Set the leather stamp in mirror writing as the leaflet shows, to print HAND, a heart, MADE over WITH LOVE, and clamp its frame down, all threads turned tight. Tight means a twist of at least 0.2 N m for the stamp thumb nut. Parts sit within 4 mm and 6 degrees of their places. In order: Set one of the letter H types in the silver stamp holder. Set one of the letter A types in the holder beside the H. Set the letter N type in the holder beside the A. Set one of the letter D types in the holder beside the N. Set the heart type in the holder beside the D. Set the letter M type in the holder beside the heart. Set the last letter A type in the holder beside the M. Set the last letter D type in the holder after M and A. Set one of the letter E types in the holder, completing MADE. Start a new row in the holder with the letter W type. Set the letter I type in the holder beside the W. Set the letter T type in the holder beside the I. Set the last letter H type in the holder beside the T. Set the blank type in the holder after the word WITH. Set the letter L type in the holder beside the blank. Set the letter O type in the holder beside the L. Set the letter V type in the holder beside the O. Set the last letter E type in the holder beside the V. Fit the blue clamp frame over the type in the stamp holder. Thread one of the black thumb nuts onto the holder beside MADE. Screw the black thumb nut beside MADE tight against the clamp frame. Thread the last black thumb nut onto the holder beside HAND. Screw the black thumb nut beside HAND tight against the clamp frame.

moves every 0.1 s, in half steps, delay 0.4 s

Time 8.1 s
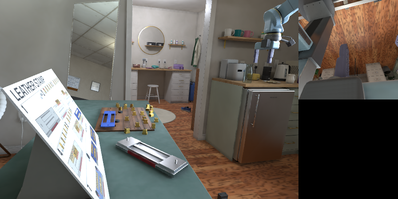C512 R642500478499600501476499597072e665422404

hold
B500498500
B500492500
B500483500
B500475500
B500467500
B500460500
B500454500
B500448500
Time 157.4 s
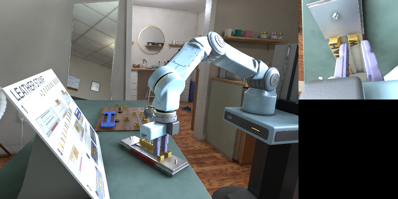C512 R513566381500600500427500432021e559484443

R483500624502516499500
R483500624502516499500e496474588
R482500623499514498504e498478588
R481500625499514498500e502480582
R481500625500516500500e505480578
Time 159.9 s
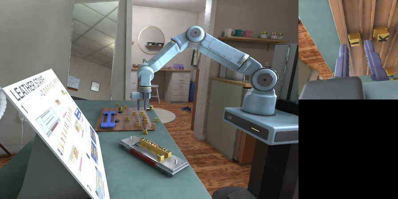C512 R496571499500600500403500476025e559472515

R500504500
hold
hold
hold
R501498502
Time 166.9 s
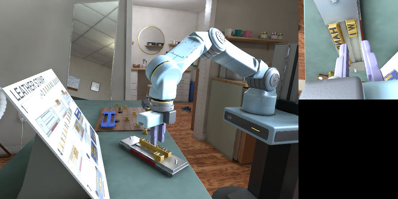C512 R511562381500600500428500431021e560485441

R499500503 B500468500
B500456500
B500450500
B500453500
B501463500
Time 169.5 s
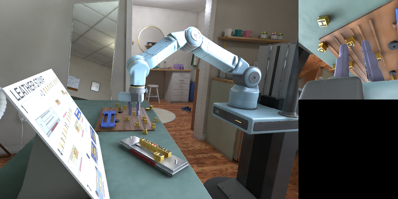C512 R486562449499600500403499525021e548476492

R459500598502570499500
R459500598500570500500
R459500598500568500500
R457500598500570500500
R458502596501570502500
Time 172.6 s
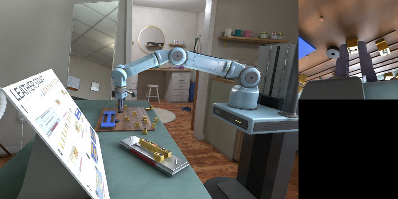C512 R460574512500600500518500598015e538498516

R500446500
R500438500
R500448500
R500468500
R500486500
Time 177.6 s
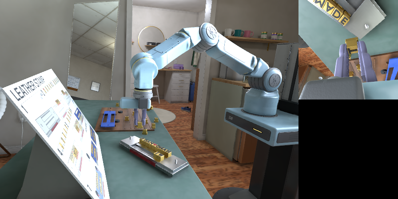C512 R498560406500600500403500476015e557479454

R518544455498468501500e493538479
R507542482500484500500e490534491
R500530496e494522496
R500514500e498508496
hold
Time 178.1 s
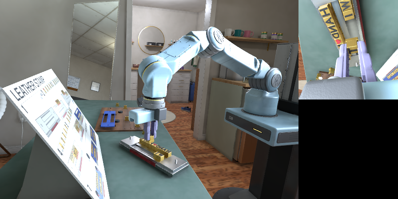C512 R506565386500600500426500432015e558486442

hold
hold
hold
hold
hold
R499500503
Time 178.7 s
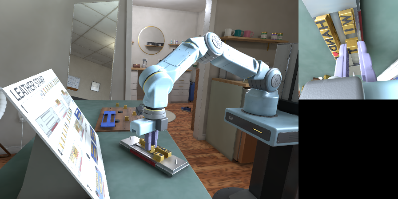C512 R506569386500600500428500431015e558489442

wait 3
R503502497
R506506493
R508510492
R507508495
R503510497
R502512499
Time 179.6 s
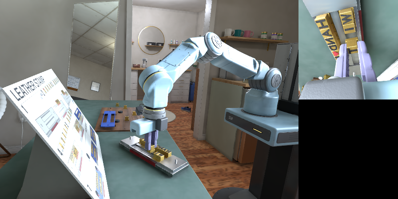C512 R506569385500600500428500431015e558489442

R502512499
R503508497
hold
R503502497
hold
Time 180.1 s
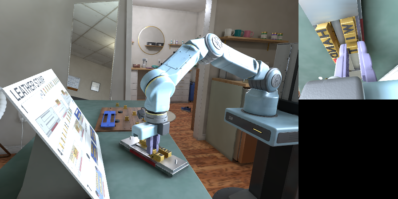C512 R507573384500600500428500431015e558491441

hold
hold
R502502499499500498510
R502502499499500498506
hold
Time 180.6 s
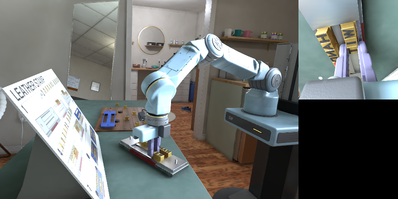C512 R508573384500600500428500431015e558491440

hold
R498496501
R499490503
R500480504
R501470502
R498460516500508500500
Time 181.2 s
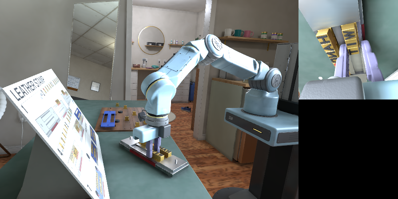C512 R508574384500600500428500431021e558491440

R494452544500524500500
R488456579501544502500
R486480606500558500500
R483496620500566500504
R485500624500568500500
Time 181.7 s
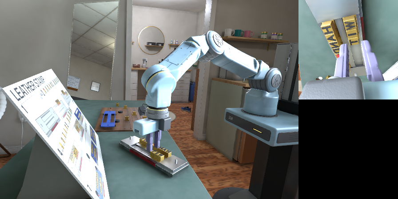C512 R508566386500600500424500434021e559483445

R486500621500566500500
R485502615502564499500
R487512599502554499500e497486554
R490530569500538500500
R494540542500522500500
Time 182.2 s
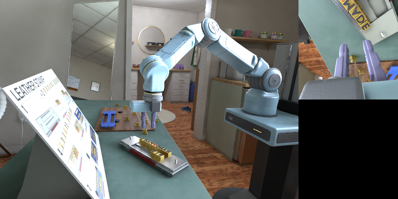C512 R504562416499600499401499486025e559470464

R498536516500508500500
R501522502500502500500
hold
hold
hold
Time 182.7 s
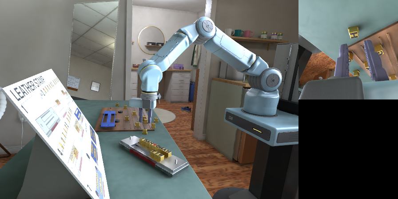C512 R502568436500600500403500523025e557470472

hold
R497514499500496500500
R497528499502494499500
R497532499502494499500
R497524499500498500475
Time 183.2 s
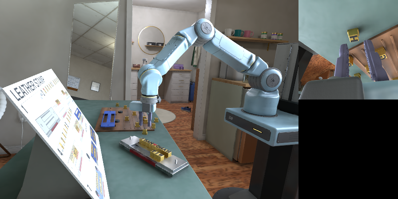C512 R502570436500600500403500523025e557471472

R498514501
hold
hold
hold
hold
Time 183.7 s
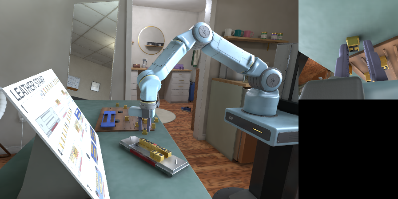C512 R501576436500600500402500520016e555475471

R500498500
R500482500
R499460498500498500500
R501430487500492500500
R501414467500480500500
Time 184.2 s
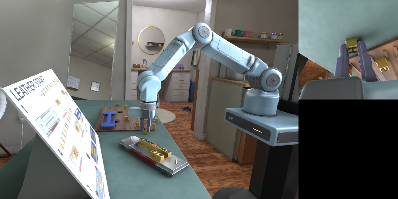C512 R501576436500600500402500520015e555475471

R505438429500458500500
R505476398500440500500
R506498380500432500500
R508500380500430500500
R509502381500430500500
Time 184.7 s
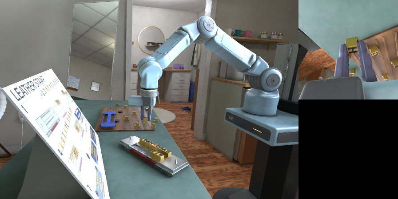C512 R501560428500600500400500503015e559468469

R505508389500436500500
R505526413500450500500
R503542445500466500500
R500542474497484499500
R501530491
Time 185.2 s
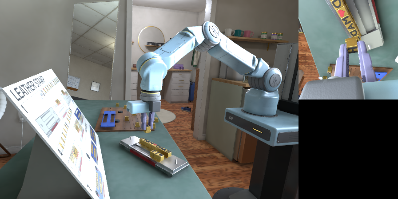C512 R503560396500600500418500443015e558480449

R500514500
R501506502
hold
hold
R503504497
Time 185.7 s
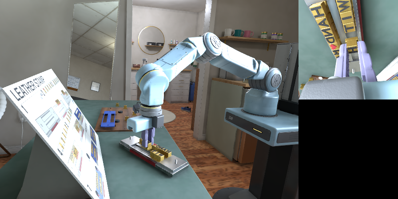C512 R503569388500600500428500431015e557489443

R506508493
R506508493501498502500
R504508494
R503510497
R502512499
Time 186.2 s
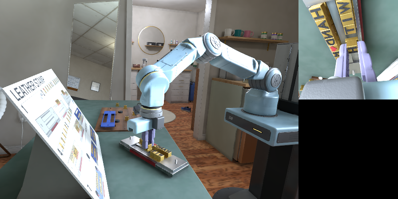C512 R504570388500600500427500431015e557490443

R502510499
R501508497
R502506495
R505502496
hold
